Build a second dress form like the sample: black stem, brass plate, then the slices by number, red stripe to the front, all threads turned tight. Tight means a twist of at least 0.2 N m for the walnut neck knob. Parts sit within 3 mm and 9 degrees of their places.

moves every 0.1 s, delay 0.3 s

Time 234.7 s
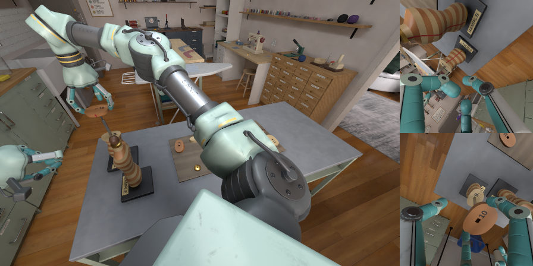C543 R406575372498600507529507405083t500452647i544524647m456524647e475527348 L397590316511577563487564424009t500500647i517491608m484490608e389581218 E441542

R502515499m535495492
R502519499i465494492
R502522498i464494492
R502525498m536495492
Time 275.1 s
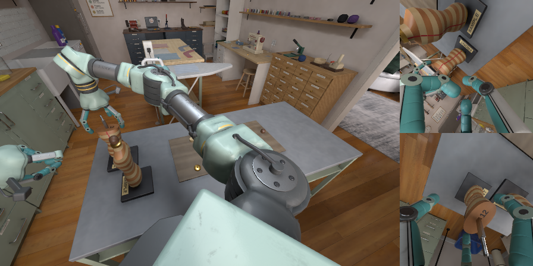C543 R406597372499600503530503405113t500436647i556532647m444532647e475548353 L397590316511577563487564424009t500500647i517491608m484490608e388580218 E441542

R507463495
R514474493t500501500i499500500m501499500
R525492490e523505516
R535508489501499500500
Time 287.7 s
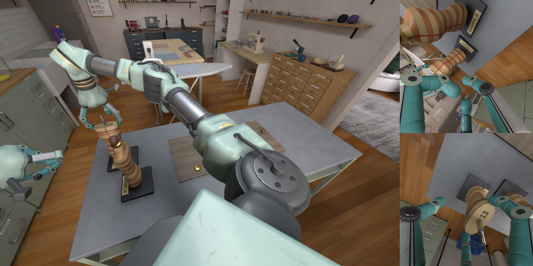C543 R406594373499600505529505404092t500447647i548527646m452527646e475546353 L397590316511577563487564424009t500500647i517491608m484490608e389580218 E441542

hold
Ri498500500m502500500
Rt500496501i502502501m498502501
Rt500489502i506504502m494504502
Rt500477501i515510501m485510501
Rt500476499i517511500m483510500
hold
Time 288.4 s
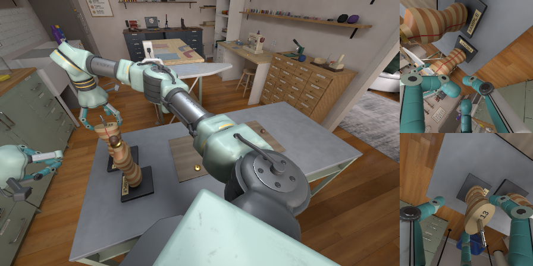C543 R406594373499600505529505404097t500445647i550528647m450528647e475547353 L397590316511577563487564424009t500500647i517491608m484490608e388580218 E441542

Ri507505499m493505499
Rt500501500i505503499m495503499
Rt500500501
Rt500499500
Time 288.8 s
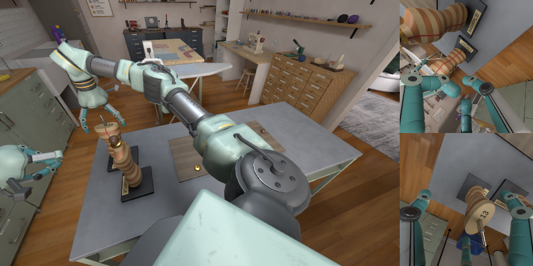C543 R406594372499600505529505404141t500420647i567539648m433538648e475547353 L397590316511577563487564424009t500500647i517491608m484490608e389580218 E441542

R502498498t500498499
R502494498
R502489498
R501479498
R502472498
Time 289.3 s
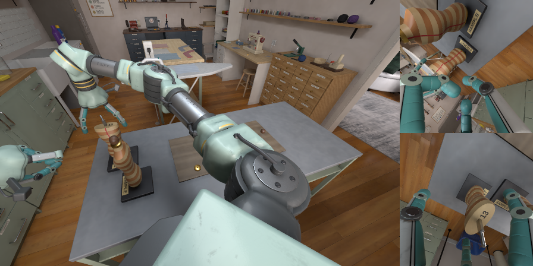C543 R406594373499600505529505404142t500419647i571541647m429541647e475547353 L397590316511577563487564424009t500500647i517491608m484490608e389580218 E441542

R506468498500498500500
R514471498501497500500t500505500i496498500m504498500
R527481499501493500500t500513500i489494500m510494500
R539493501501491500500m510495500e536505523
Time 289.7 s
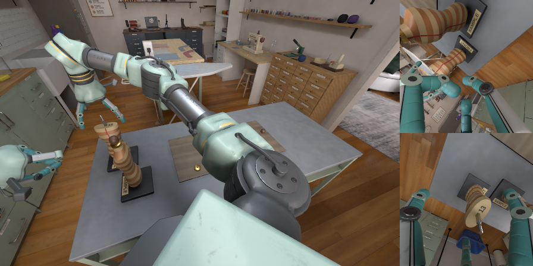C543 R406588373499600505529505404142t500418646i571541647m429541647e475543352 L397590316511577563487564424009t500500647i517491608m484490608e389580218 E441542

R551507502501488500500t500510500i491495499m509495499
R557515502501486500500t500506500i491494499m509495499
R561520502502485501500t500505500i491494500m510494500
R562520502501485501500t500504500i490494500m511494500
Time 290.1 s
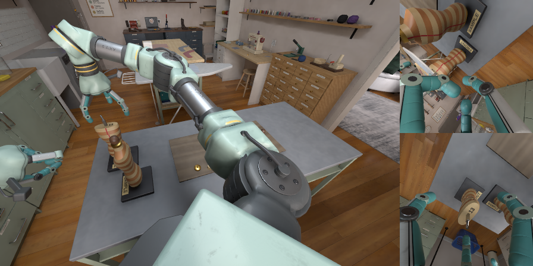C543 R415582373498600506537506407124t500430647i561536647m439535647e483539357 L397590316511577563487564424009t500500647i517491608m484490608e389581218 E441542

R562520501501485501500t500506500i489494500m511494500
R562520501501485500500t500507500i490494500m510494500
R562520501501484500500t500508500i490494500m510494499
R562520501501485501500t500508500i490494495m510494495
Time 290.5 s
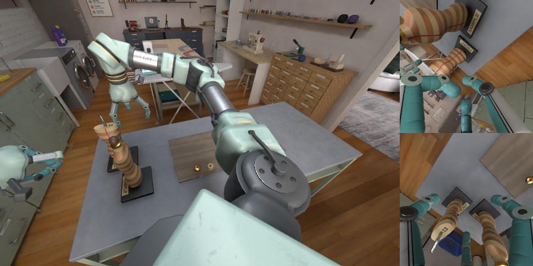C543 R439590374495600508555509417099t500438647i548528647m452528647e511548368 L397590316511577563487564424009t500500647i517491608m484490608e388581218 E441542

R562520502501485501500t500509500i490494492m510494491
R562520501501485501500t500509500i493496494m506497494
R562520501501484501500t500511497i496498494m504497494
R562520501501485501500t500512492i496498494m503498495
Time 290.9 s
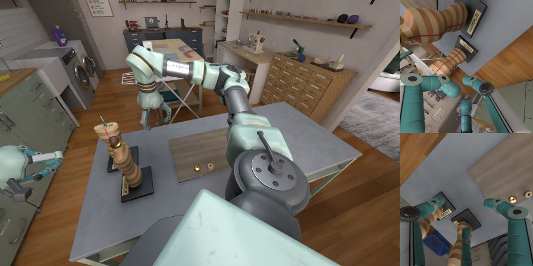C543 R460598375492599508569511428072t500448647i535520642m465520642e534553369 L397590316511577563487564424009t500500647i517491608m484490608e388581218 E441542

R562520501501485501500t500512489m503498496
R562520502501485501500t500505495
R563520501501485502500t500503496
R563520501501485502500t500501498
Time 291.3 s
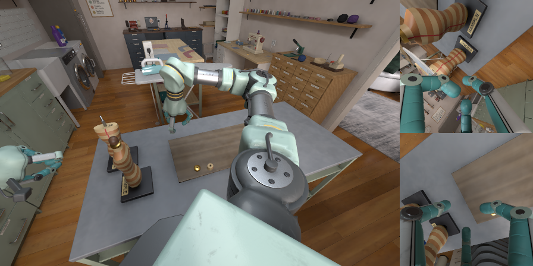C543 R479605376490599508580513441056t500461642i530517636m470517636e552555366 L397590316511577563487564424009t500500647i517491608m484490608e388581218 E441542

R563520501501485502500t500501501i497498500m503498499e556495465
R563520501500484501500t500498502i500500501m500501500e549495464
R562520502500485502500t500501499i500500501m501500500e546495462
R563520502500485502500t500501497i502501500m499501500e539494463
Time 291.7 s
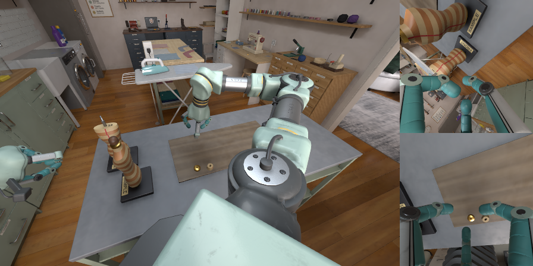C543 R500612377486599507589516457051t500466636i529517634m471517635e574554356 L397590316511577563487564424009t500500647i517491608m484490608e388581218 E441542

R563520501501485502500e535494463
R563520501501484502500e530495465
R563520501501485502500e526497467
R563520501500485502500e522498470
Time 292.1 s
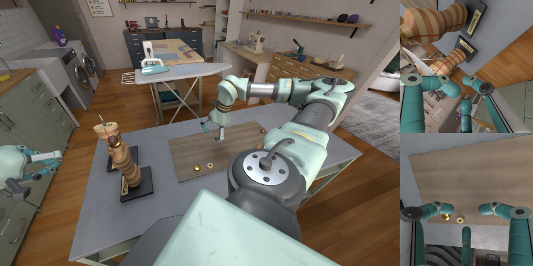C543 R522619378483598504595518474051t500466635i529517635m472517634e591551342 L396590316511577563487564424009t500500647i517491608m484490608e388580218 E441542

R563520501500485502500e517499475
R564521501500484501500e514500478
R564521501501484501500e511503482
R563520501500485501500
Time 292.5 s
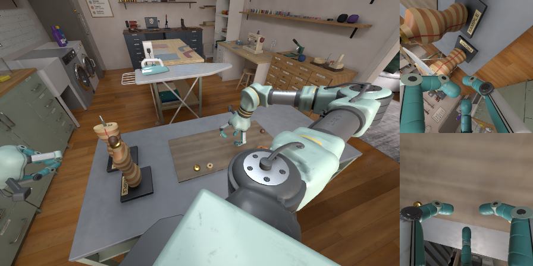C543 R543627379479598501598521492052t500466635i529517634m471517634e602550329 L396590316511577563487564424009t500500647i517491608m484490608e387581218 E441542

R558517501500486502500
R551515501500487502500
R538511500500490501500
R526507500500493500500
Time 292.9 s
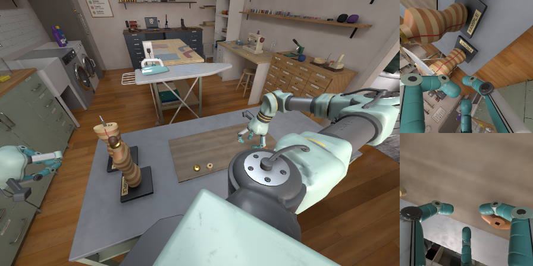C543 R568636379477597497597523512052t500466635i529517634m471517634e607551321 L396590316511577563487564424009t500500647i517491608m484490608e387581218 E441542

R513503499
hold
hold
hold
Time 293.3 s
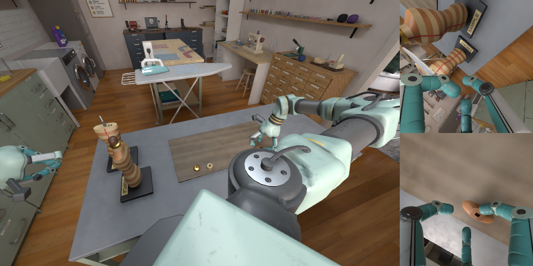C543 R579640380477597494595524521052t500466635i529517634m471517634e607552320 L396590316511577563487564424009t500500647i517491608m484490608e387581218 E441542

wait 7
R499498500
hold
hold
hold
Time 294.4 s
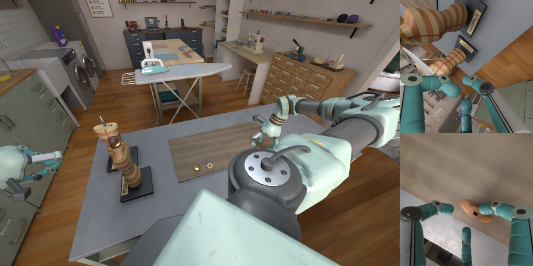C543 R579640380477597494595524521052t500466635i529517634m471517634e607552320 L396590316511577563487564424009t500500647i517491608m484490608e387581218 E441542

hold
R500503499
R500509500501499501500
R500516500e498514505
R500519500501498501500e498515506
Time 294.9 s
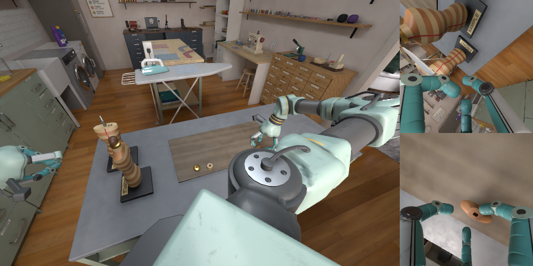C543 R579640380477597494595524521052t500466635i529517634m471517634e607552321 L396590316511577563487564424009t500500647i517491608m484490608e387581218 E441542

R500517500e497514505 Le501501502
R500511499
R500505499
hold
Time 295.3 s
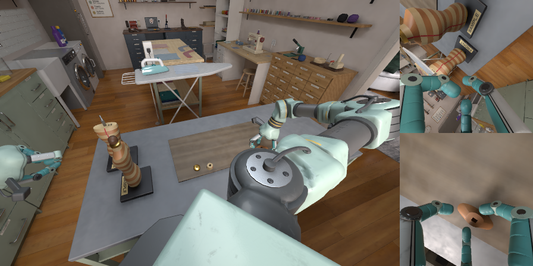C543 R578645380476597495594525523052t500466635i529517634m471517634e606556322 L396590316511577563487564424009t500500647i517491608m484490608e387580218 E441542

hold
Rt500504498i495498499m504498499
Rt500512498i489494499m510494499
R500501499i489494499m510494499
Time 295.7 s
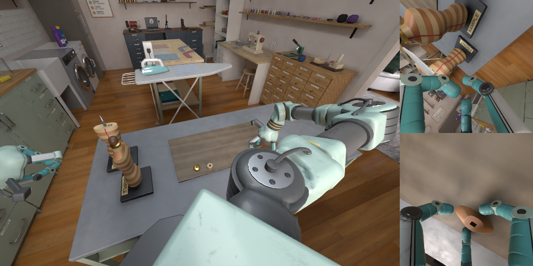C542 R578647381476597495594524523051t500466635i530516634m472516633e606557322 L396590316511577563487564424009t500500647i517491608m484490608e388581218 E441542

Ri495497500m505497500
R500500498i498500499m502500499
Rt500503498i495499497m505499497
Rt500503498i493498496m506499497
